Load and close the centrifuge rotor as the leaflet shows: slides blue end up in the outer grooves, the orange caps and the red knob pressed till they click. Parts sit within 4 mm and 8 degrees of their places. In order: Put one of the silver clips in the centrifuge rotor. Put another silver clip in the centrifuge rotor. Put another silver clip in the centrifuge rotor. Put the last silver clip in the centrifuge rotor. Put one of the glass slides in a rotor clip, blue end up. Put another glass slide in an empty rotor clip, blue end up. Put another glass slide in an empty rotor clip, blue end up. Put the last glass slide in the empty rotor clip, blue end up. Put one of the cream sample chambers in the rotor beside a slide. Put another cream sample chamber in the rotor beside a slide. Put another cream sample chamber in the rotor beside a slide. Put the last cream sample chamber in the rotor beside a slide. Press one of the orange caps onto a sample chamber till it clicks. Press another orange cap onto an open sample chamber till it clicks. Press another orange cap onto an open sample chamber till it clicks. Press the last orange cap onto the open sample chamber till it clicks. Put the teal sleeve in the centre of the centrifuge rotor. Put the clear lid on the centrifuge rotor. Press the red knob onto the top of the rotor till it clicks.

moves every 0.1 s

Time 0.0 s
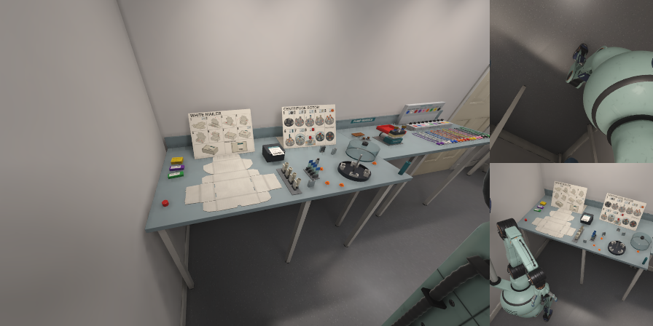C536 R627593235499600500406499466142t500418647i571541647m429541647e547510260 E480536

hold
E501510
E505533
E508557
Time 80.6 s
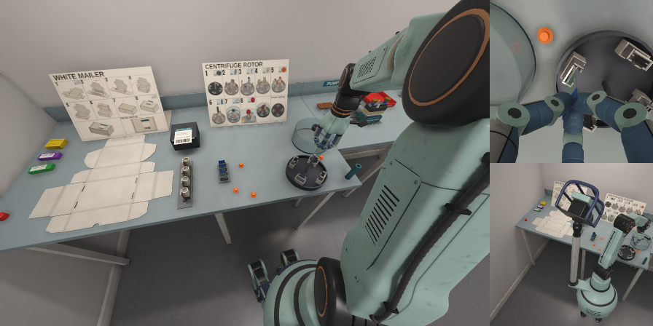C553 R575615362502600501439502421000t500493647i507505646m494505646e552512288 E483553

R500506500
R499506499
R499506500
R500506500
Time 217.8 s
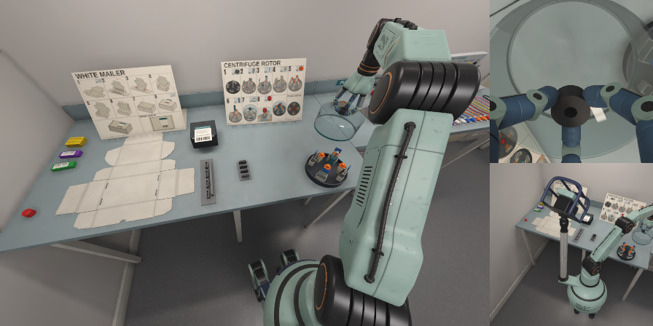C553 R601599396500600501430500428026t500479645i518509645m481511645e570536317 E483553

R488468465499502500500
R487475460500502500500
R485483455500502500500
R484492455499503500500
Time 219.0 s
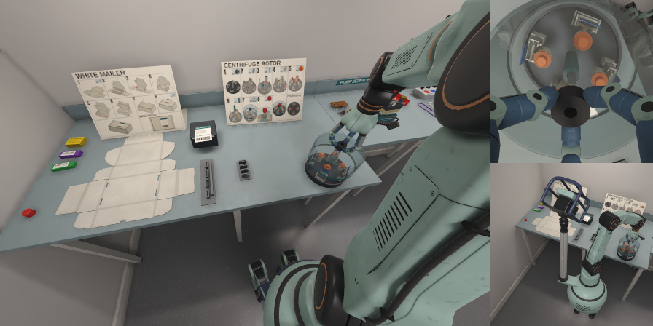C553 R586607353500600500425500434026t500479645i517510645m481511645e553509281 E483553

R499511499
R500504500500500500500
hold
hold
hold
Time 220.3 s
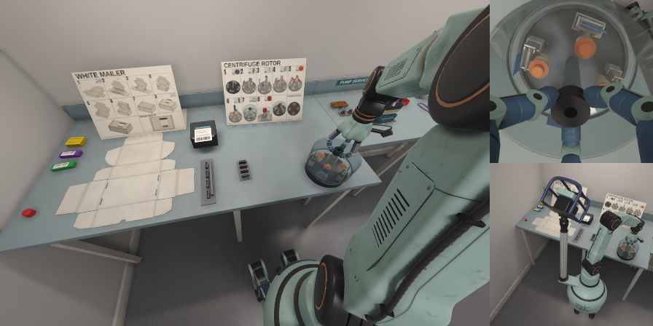C553 R587614353501600501425501434026t500479645i517510645m481511645e554510283 E483553

R500505500
R500505500
R500505500
R500505500
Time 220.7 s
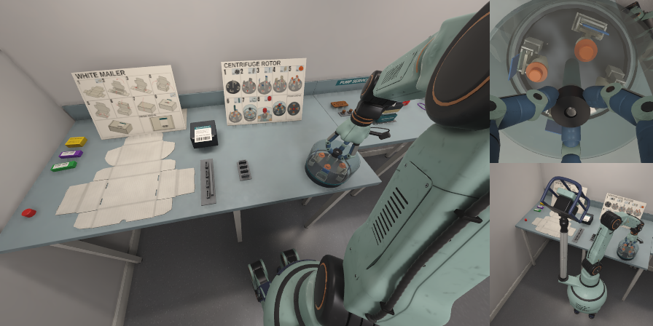C553 R587617353501600501425501434026t500479645i517510645m481511645e555511284 E483553

R500505500
R500505500
R500505500
R500505500i474489484m527485482
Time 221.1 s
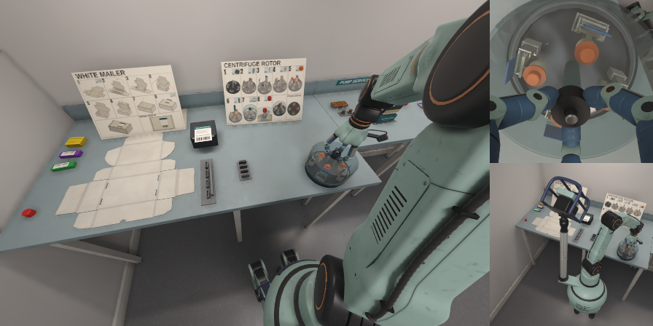C553 R587619353501600501425501434026t500479645i517510645m481511645e555511285 E483553

R500503500
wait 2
R500501500t500513494i482492491m519489490
Rt500503499i496498498m505497498
Rt500498500i501501500m499501500
Rt500497500i503502500m497502500
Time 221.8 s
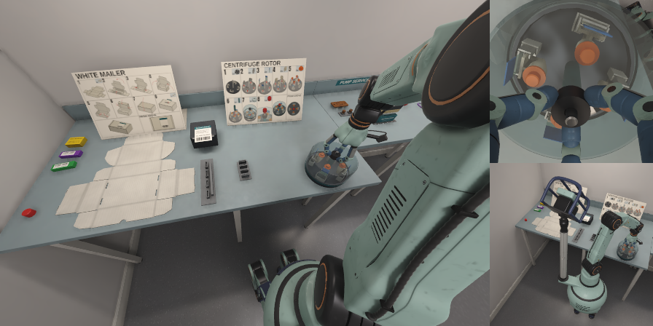C553 R587619353501600501425501434028t500479645i518511645m480511646e555511286 E483553

Rt500493500i506504500m495503500
Rt500490501i509505501m492504501
Rt500493501m494503501
hold
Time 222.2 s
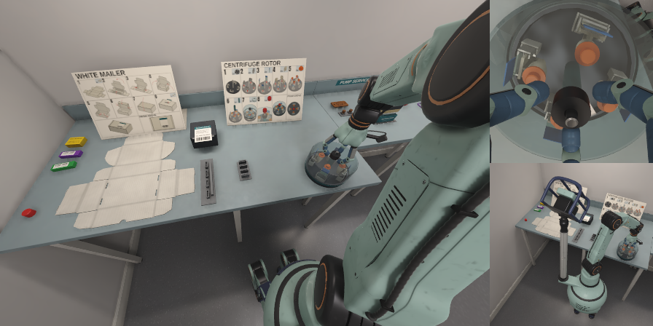C553 R587620353501600501425501434046t500469646i526516646m473515646e555511286 E483553

R500496500m499501500
R500486500t500499500
R494476498500499500500
R477472494500494500500
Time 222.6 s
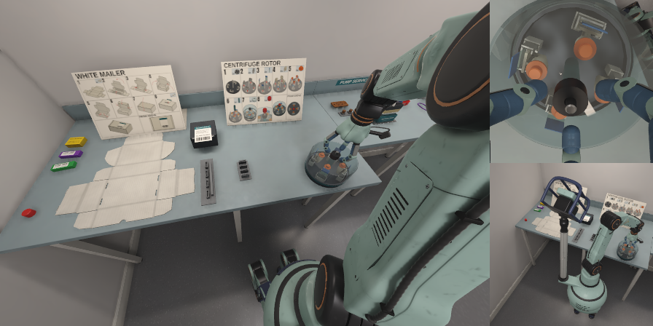C553 R586616353501600501425501434049t500468646i528516646m472516647e554510283 E483553

R459474489500489500500
R446482486500486500500
R440490484500485501500
R438495484500484501500
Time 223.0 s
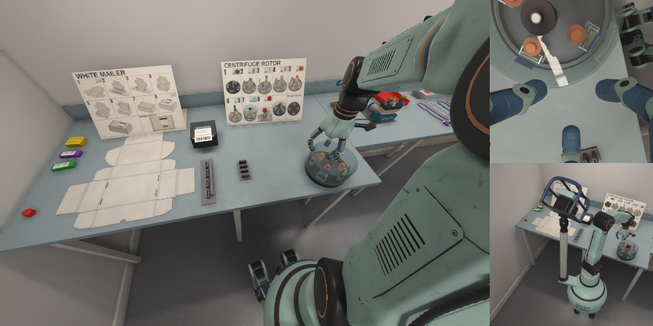C553 R565606347501600501439502421049t500467646i528516646m472516647e547506270 E483553

R437497483499484501500
R437498483499484501500
R438498484499484501500
R438499483499484501500
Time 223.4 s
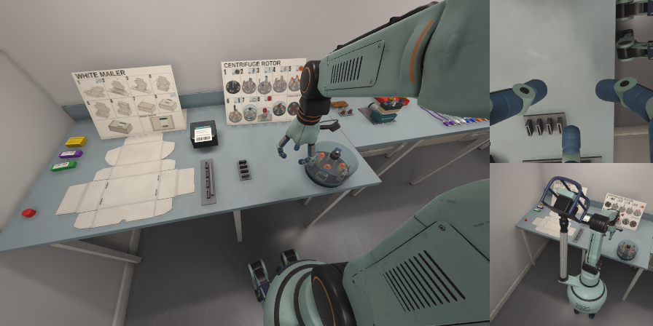C553 R541605341501600501457501410049t500467646i528516646m472516647e546504262 E483553

R436500483500484501500
R435501483500484501500
R437502484499484501500
R437502484499484502500
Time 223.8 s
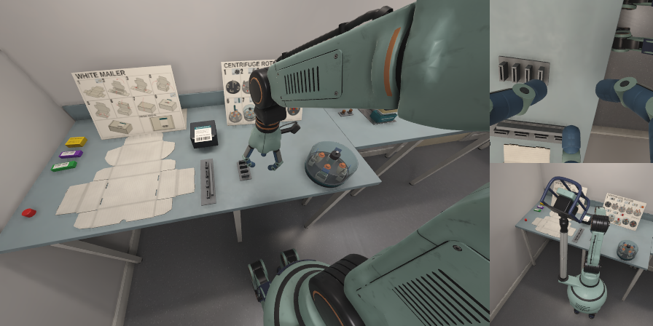C553 R510604333501600501483501401049t500467646i528516646m472516647e545504263 E483553

R436502483499484502500
R437503483500484501500
R437504483500484501500
R436504483499484501500
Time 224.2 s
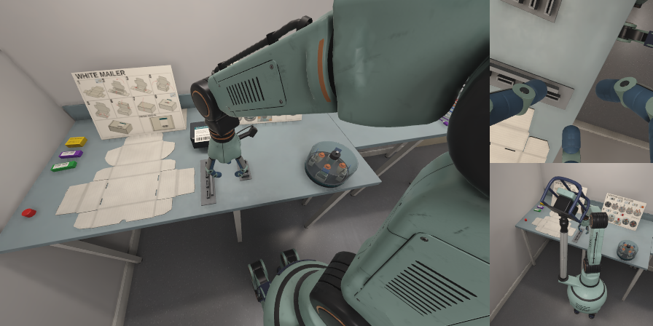C553 R483605325501600501508501400049t500467646i528516646m472516647e539506269 E483553

R437504484499484501500
R437505484499484501500
R437505483499484501500
R436505483500484501500
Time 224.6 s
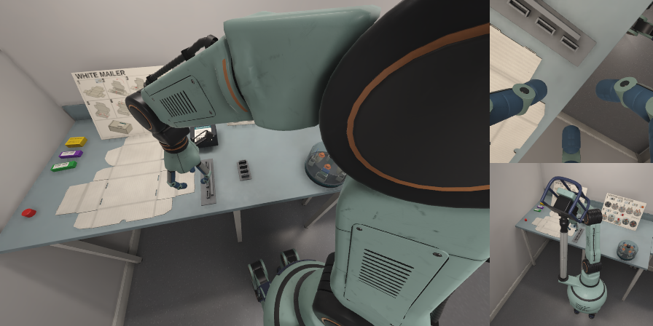C553 R456607318501600500531500405049t500467646i528516646m472516647e524511276 E483553

R436506483500484501500
R437507483499484501500
R437508483499484501500
R438509484500484501500
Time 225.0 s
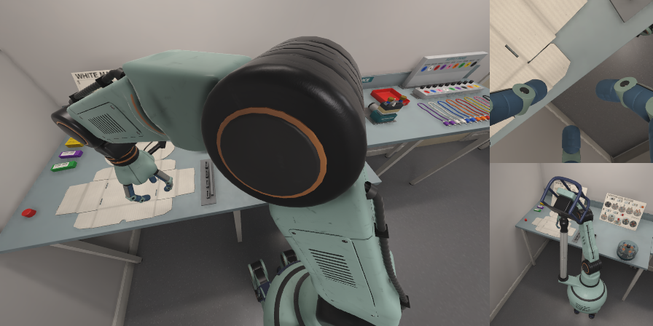C553 R429609311501600500553499415049t500467646i528516646m472516647e505521279 E483553

R440510484500484501500
R446510486500486501500
R454511488500489501500
R468512492500492501500
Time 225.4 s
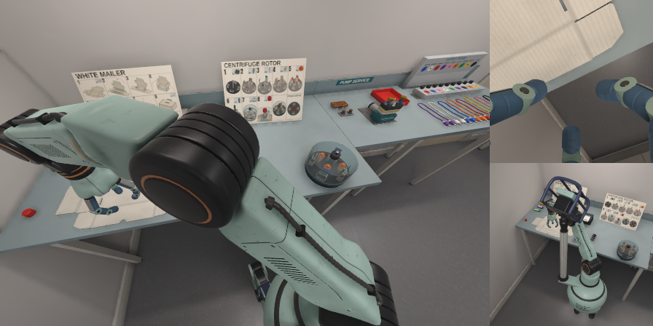C553 R406613304501600500570499428049t500467646i528516646m472516647e486535279 E483553

R481510495500495501500
R492505498
hold
R500500500500500501500
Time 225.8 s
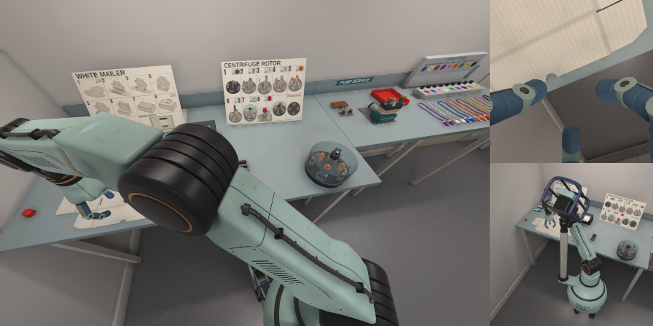C553 R400616303501600500573500431049t500467646i528516646m472516647e482539278 E483553

hold
hold
hold
B501503500
B501508500
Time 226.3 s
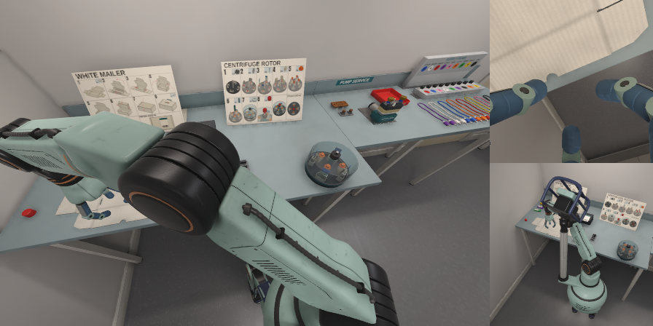C553 R400616303500600500573500431049t500467646i528516646m472516647e482539278 E483553

B502513500
B503517500
B503521500
B504525500
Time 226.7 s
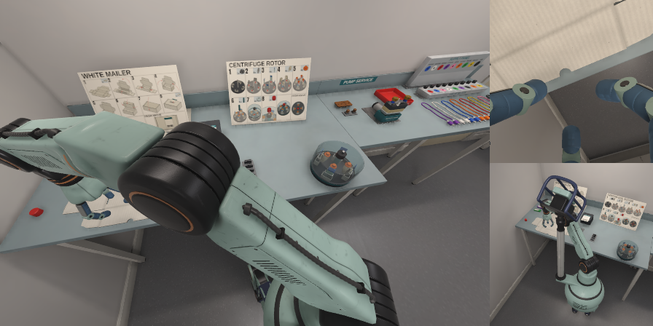C553 R400616303500600500573500431049t500467646i528516646m472516647e482539278 E483553

B504528500
B505531500
B505533500
B506535500
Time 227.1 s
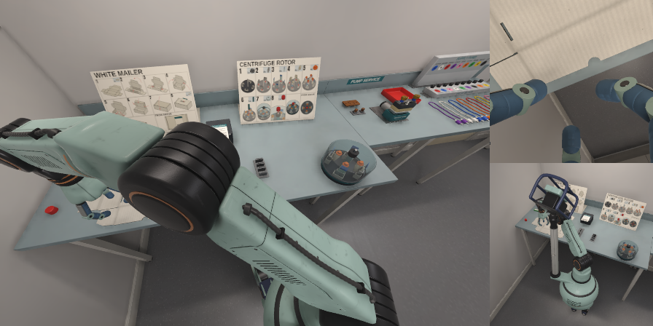C553 R400616303500600500573500431049t500467646i528516646m472516647e480539278 E483553

B506536500
B506537500
B506537500
B506537500
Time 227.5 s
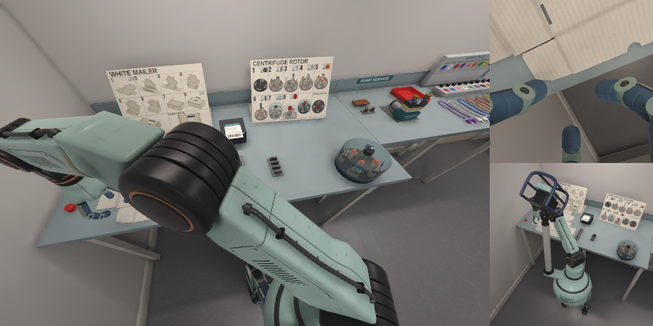C553 R400616303500600500573500431049t500467646i528516646m472516647e482539278 E483553

B505535500
B505533500
B505531500
B505529500
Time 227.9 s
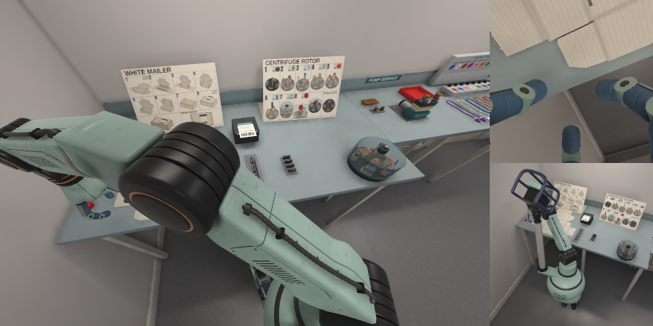C553 R400616303500600500573500431049t500467646i528516646m472516647e482539278 E483553

B504525500
B503521500
B502517500
B502513500
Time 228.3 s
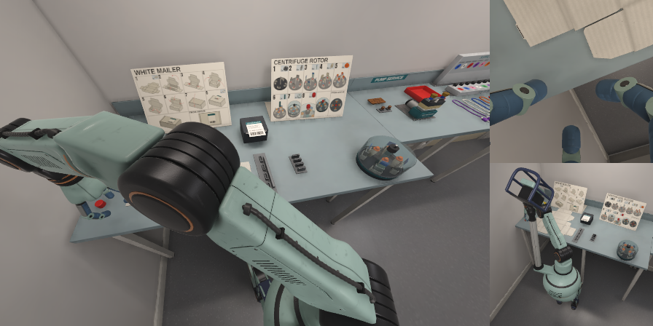C553 R400616303500600500573500431049t500467646i528516646m472516647e482539278 E483553

B502508500
B501504500
B502504500
B506510500
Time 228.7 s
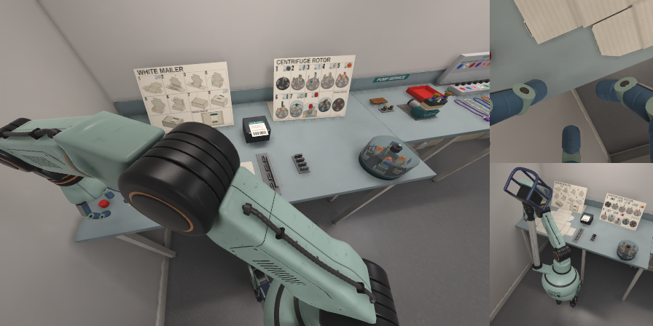C553 R400616303500600500573500431049t500467646i528516646m472516647e482539278 E483553

B512518500
B517525500
B521529500
B522531500
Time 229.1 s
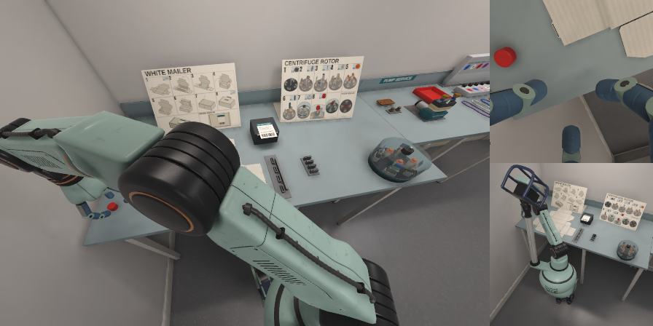C553 R400616303500600500573500431049t500467646i528516646m472516647e480539279 E483553

B521530500
B519528500
B515523500
B511517500
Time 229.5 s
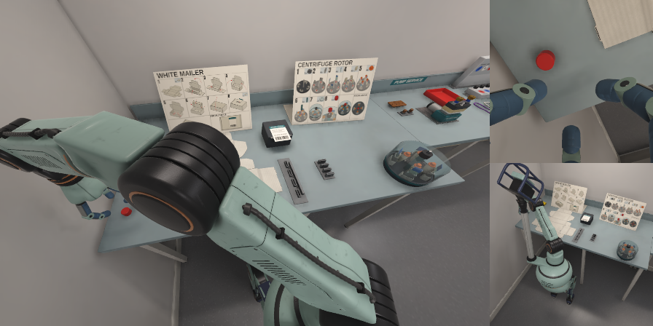C553 R400616303500600500573500431049t500467646i528516646m472516647e483539278 E483553

B505508500
hold
hold
hold
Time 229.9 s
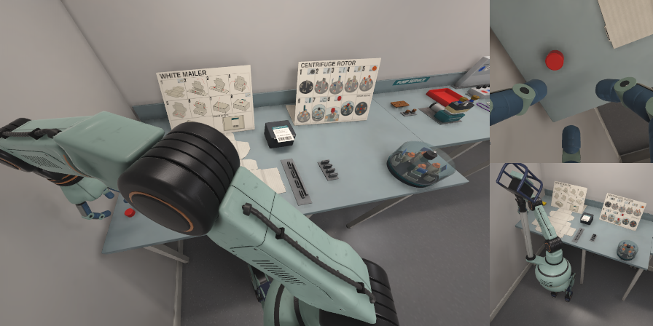C553 R400616303500600500573500431049t500467646i528516646m472516647e482539278 E483553

hold
hold
hold
R499501500i499500500m501500500
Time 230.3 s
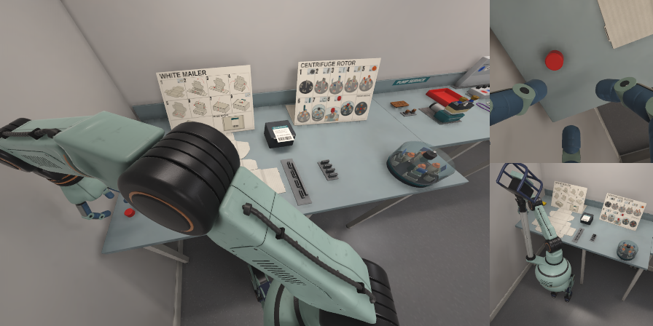C553 R400616303500600500573500431049t500467646i528516646m472516647e482539278 E483553

R493508503t500502500i497498499m504498499
R487518506t500510497i487493495m513493495
R486531506t500503499i496497499m504497499
R489539505t500510497i487492496m513493496
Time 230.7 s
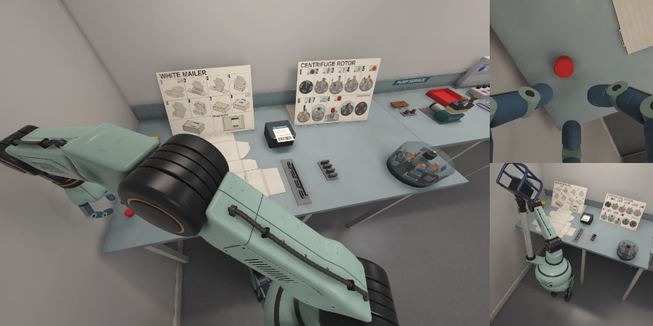C553 R397621305500600500573500431034t500473645i521512644m479512644e478546279 E483553

R494535503t500501501i499499501m501499501
R498526501t500496502i506503503m494503503
R500512500
R500503500i506504502
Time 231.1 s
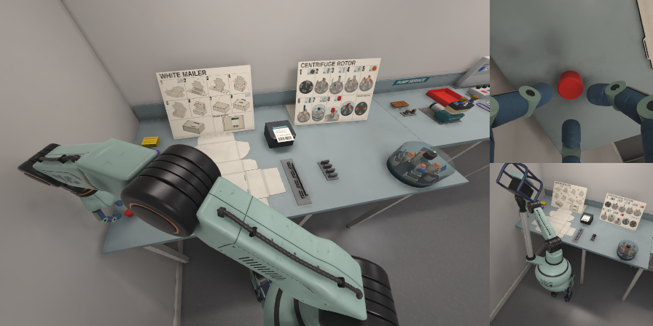C553 R394635306500600500573500431037t500472646i523513646m478513646e475551281 E483553

hold
Rm499501500
R500501500
R500507500
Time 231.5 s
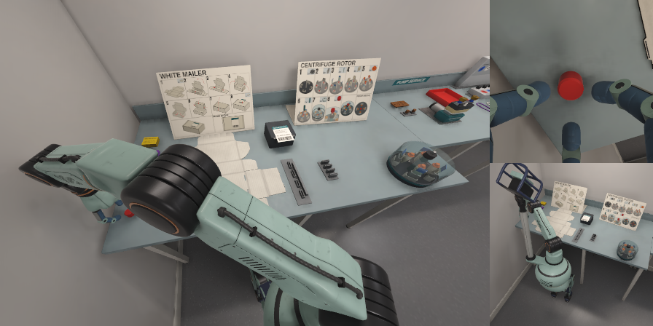C553 R394635306500600500573500431042t500471646i525515647m475514647e475551281 E483553

R500514500
R500519500
R500520500
R500513500
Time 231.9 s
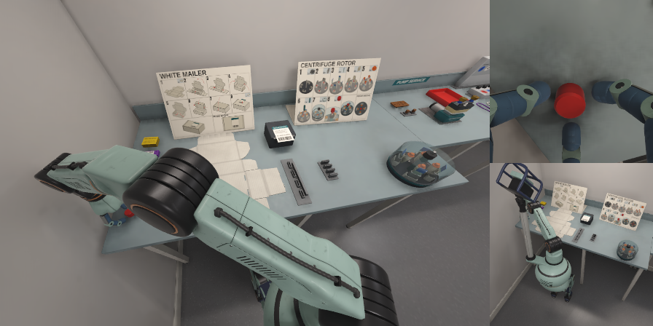C553 R394643306500600500573500431042t500471646i525515647m475514647e474553281 E483553

hold
hold
hold
Rt500511500i490494500m511494500
hold
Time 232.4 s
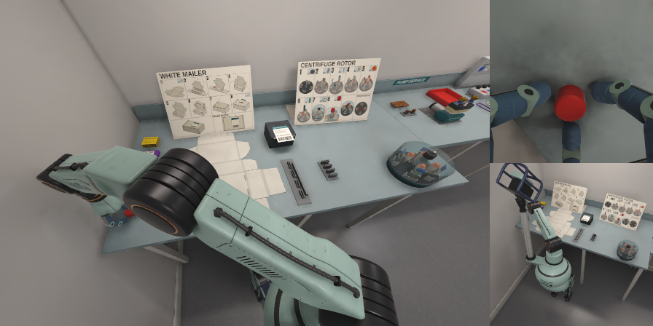C553 R394643306500600500573500431037t500473647i523513647m477513647e473554281 E483553

Rt500512500i490494500m510494500
Rt500504498i494496497m506496497
Rt500518490i476486484m524486484
Rt500531479i462478466m538478466
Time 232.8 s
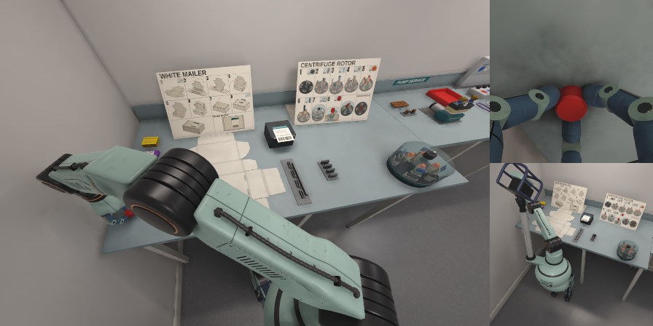C553 R394643306500600500573500431022t500480646i517510647m484509647e473554281 E483553

Rt500536474i458476458m542476458
Ri459476459m541477459
R502494501
R505483502500501500500t500533476
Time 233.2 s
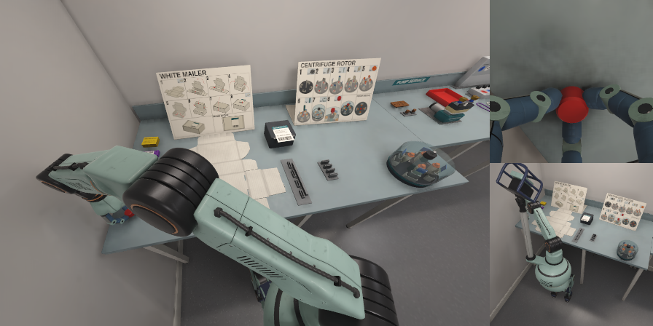C553 R395643306500600500573500431020t500482645i516511646m485509646e474553281 E483553

R518473505500504500500
R536469509500508500500
R550469514500511500500
R557473516500513500500
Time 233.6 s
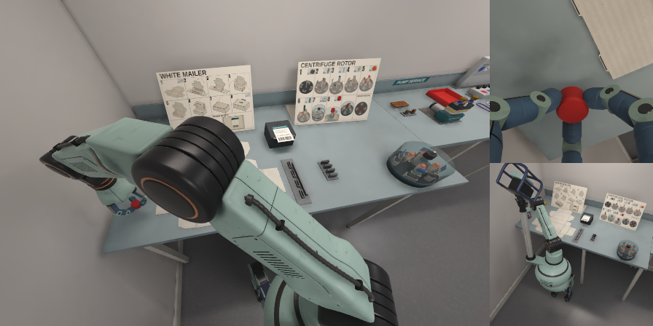C553 R409630310499600500565501424020t500483645i516511646m485509646e486537282 E483553

R560478516500514499500
R562482516499514499500
R562485516499514499500t500533477i460474458
R564485516500514499500
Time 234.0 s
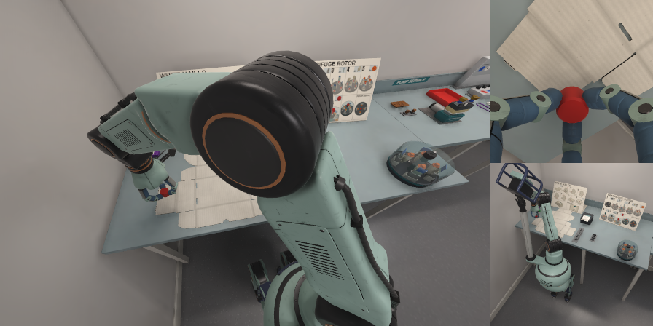C553 R435622316499600500547500412020t500483645i516511646m485509646e506521282 E483553

R564487515500514499500
R565488515500515499500
R565489516500515499500
R564490515500514499500
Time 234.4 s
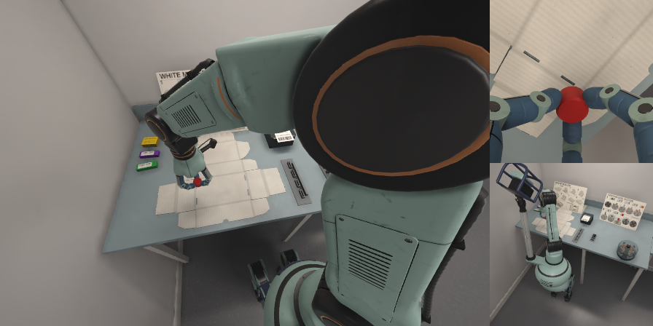C553 R463616323499600500527501404020t500482645i516510646m485509646e525511278 E483553

R565491515500514499500
R565492515500514499500
R565492514500514498500
R566492514500515498500
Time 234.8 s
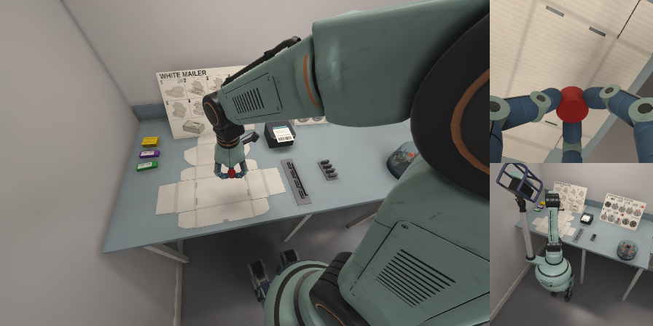C553 R492613329499600500506500400020t500482645i516510646m485509646e540506270 E483553

R565493513500515499500
R566494513500515499500
R566494513500514499500
R566494513500514499500
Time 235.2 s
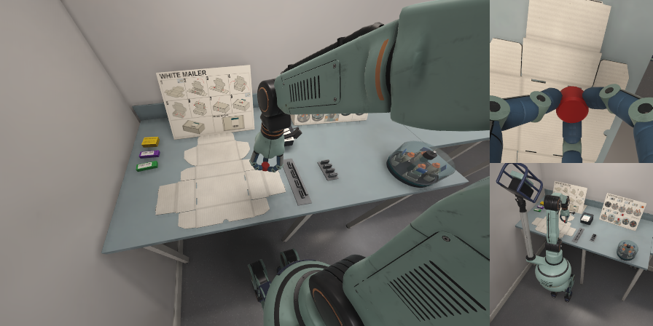C553 R517610334499600500487500401020t500482645i516510646m485510646e545504263 E483553

R567494513500515498500
R566495513500515498500
R567495512500514499500
R567496512500514499500
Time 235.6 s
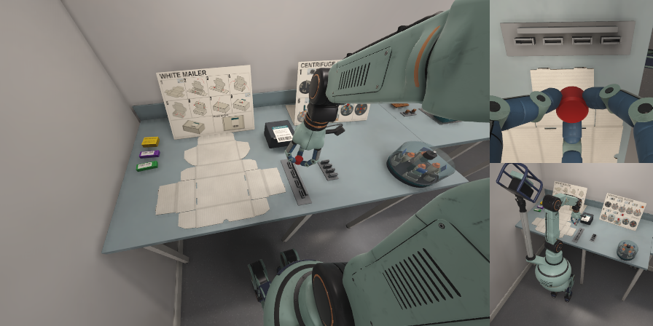C553 R549607339499600500463500407020t500482645i516510646m485509646e545504262 E483553

R568496511500515498500
R567496511500515498500
R568496511500514499500
R567497510500514499500
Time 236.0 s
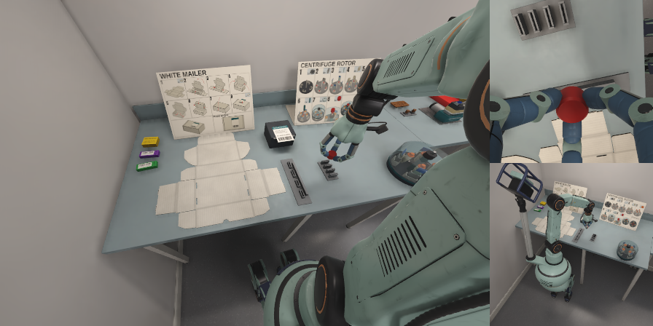C553 R578606343499600500443500418020t500482645i516510646m485509646e548506271 E483553

R568497510500515499500
R569498509500515499500
R569498509500515499500
R568498509500514499500
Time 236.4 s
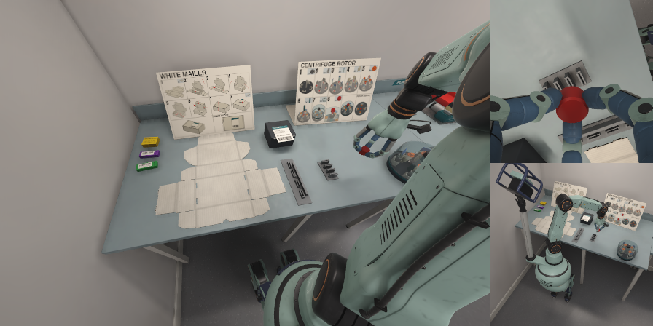C553 R607604347499600500426499432020t500482645i516510646m485509646e559510282 E483553

R567499508500514499500
R568499507500515499500
R569499507500515499500i460473457
R568500507500514499500
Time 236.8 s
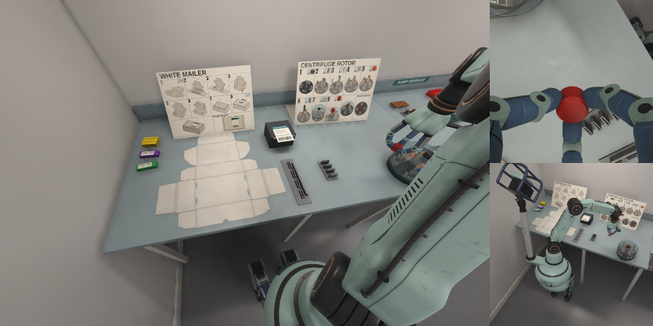C553 R636604350499600500413499450020t500482645i516510646m485509646e576518292 E483553

R567501506500514499500
R567502506500515499500
R563502505500514499500
R557503504500512499500
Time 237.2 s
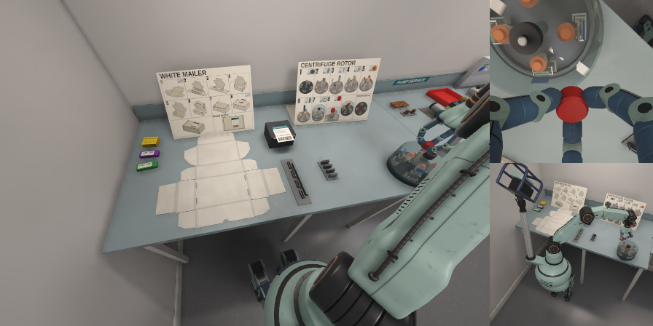C553 R664604353499600500405499470020t500482645i516510646m485510646e597534299 E483553

R545504503500509499500
R532506502501507499500
R518505502501504499500
R507502501
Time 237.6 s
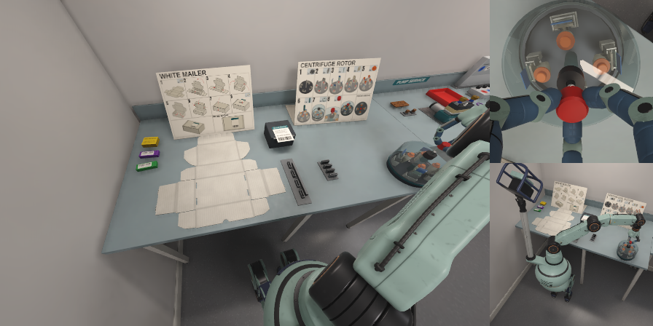C553 R679606354500600500402500480020t500482645i516510646m485510646e610549302 E483553

hold
hold
R500500500
R500501500
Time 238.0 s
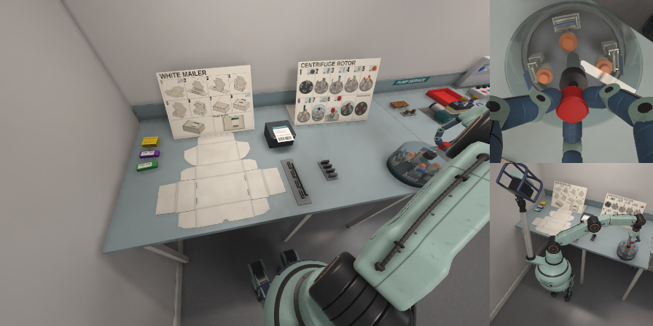C553 R680606354500600500402500480020t500482645i516510646m485510646e610549302 E483553

R499504501
R499505501499501501500
R499505501
R499506501
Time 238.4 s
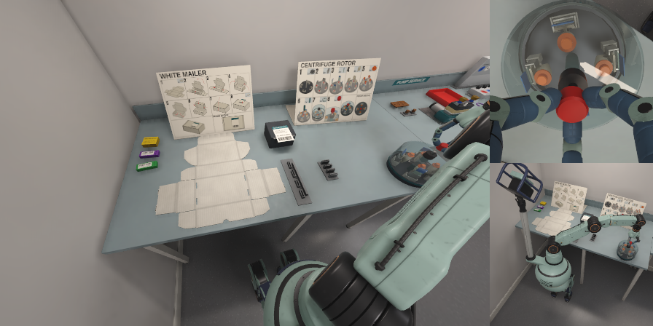C553 R679608354499600499402499481020t500482645i516510646m485510646e611550302 E483553

R498506501500499501500
R498505501
R499505501
R499505500
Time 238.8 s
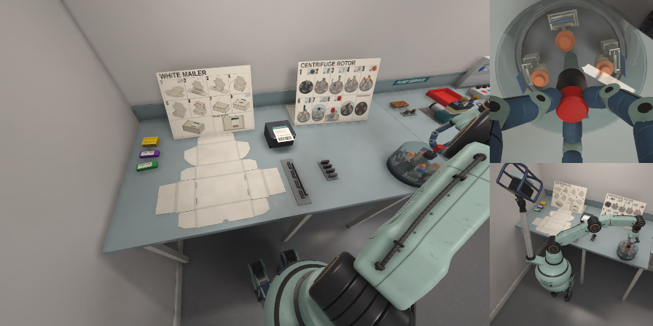C553 R679610354499600499402498481020t500482645i516510646m485510646e610550303 E483553

R500506500
R500506500
R500506500t500532478m540476460
R500506500
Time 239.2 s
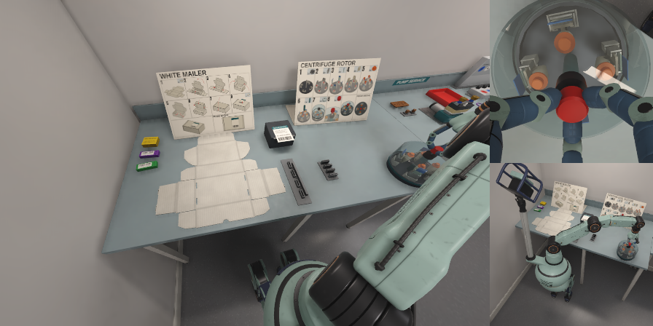C553 R679612354499600499402498480020t500482645i516510646m486509645e610550303 E483553

R500505501
hold
hold
R500507500
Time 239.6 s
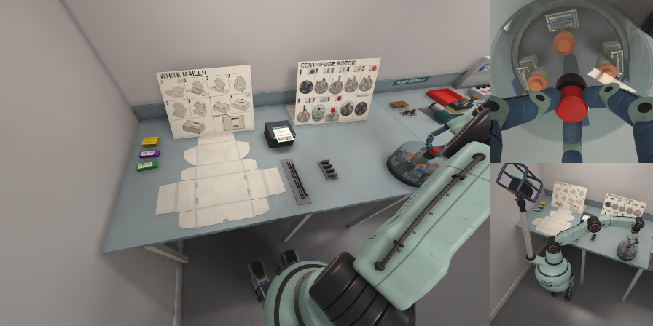C553 R679614355499600499402498481020t500482645i517509646m486509645e610550303 E483553

R500513500
R500516500
R501518500499501501500i459476458m537477464
R501518500t500534476i458478461m538478463
